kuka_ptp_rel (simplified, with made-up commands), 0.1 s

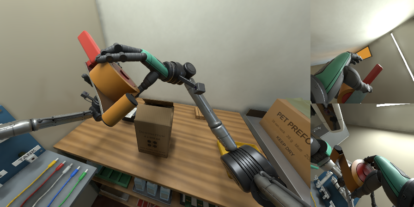R joints 56 9 -30 93 133 -72 -59, 359 96 431, -40 83 -38, -30 28 91, 96, tips 16 -13 123, 22 110 122, 4 105 126, -12 103 122, -28 100 105. L joints 88 52 -106 87 66 91 168, 481 201 430, -50 -14 86, -72 61 -32, 90, tips 15 6 124, 21 -99 125, 4 -99 125, -12 -100 121, -28 -100 105. Torso joints 299. Base. Head 1 29. Camera 123 2 525, 84 2 -55, 2 -100 0

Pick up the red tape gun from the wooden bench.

R: GRIP(90.0)
L: PTP_REL {A1 -0.45, A2 0.58, A3 1.00, A4 3.27, A5 2.90, A6 -0.71, A7 0.03}
L: GRIP(90.3)
